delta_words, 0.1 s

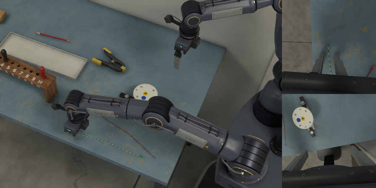R 215 1317 1112, 0 100 0, 51 0 86, 110. L -193 1568 909, -4 100 1, 45 0 89, 25. Camera 1584, 3 82 58, 100 -4 0

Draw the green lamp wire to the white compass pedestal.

R right 0 tipaway 0 L down 6
